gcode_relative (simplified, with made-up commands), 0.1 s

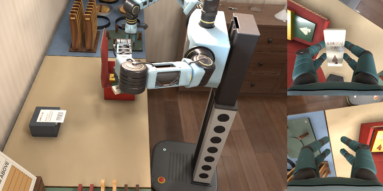R 418 -292 962, 1 -9 -100, -5 99 -9, 26, tips 19 -21 131, 19 21 131, -19 21 131, -19 -21 131. L 387 97 948, -1 1 -100, -55 84 1, 39, tips 19 27 131, 19 -29 131, -19 -28 131, -19 28 131. Base. Camera 198 1117 1803, 7 -75 -66, -99 -13 5

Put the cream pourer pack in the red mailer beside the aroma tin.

T1 G91 G1 X0.0 Y-0.4 Z-0.1 A0.0 B0.0 C0.0 S25.8
T2 G91 G1 X8.8 Y-23.6 Z0.4 A0.0 B-0.2 C-5.1 S24.4
